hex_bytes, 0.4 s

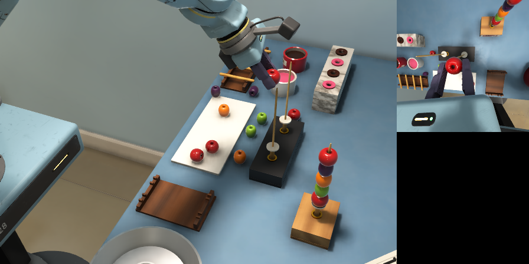R 100 494 663, 54 83 -11, -21 1 -98, 30. Camera 740, -4 68 73, 100 5 0

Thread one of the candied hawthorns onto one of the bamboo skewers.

7EC80A8F07F18127F8A49
